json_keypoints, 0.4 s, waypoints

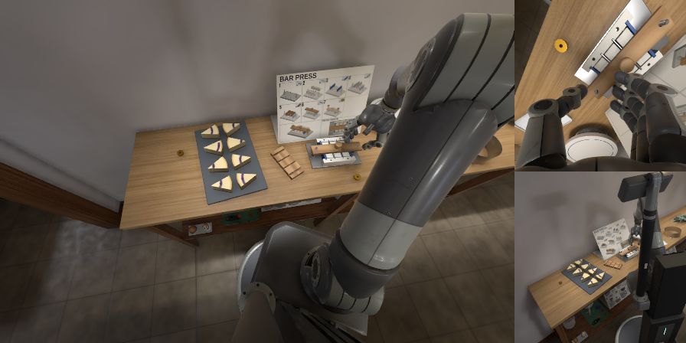R 600 -54 126, 3 4 -100, 44 89 5, 43, tips 0 -35 176, 30 32 178, 0 32 178, -30 31 178. Base. Camera 2 178 755, 44 16 -88, 34 -94 0
{"arm": {"points": [596.0, -58.3, 245.4, 585.6, -81.9, 124.0, 613.8, -25.2, 127.1], "thumb": [0.0, -34.8, 176.4], "index": [30.3, 31.6, 178.3], "middle": [0.0, 31.9, 178.4], "ring": [-30.3, 31.1, 178.2]}, "base": [0.0, 0.0, 0.000]}

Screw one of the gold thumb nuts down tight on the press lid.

{"arm": {"points": [550.0, -91.2, 235.7, 551.1, -118.7, 114.7, 551.6, -55.6, 116.9], "thumb": [0.0, -34.4, 176.3], "index": [30.3, 31.7, 178.2], "middle": [0.0, 32.5, 178.3], "ring": [-30.3, 31.3, 178.2]}}
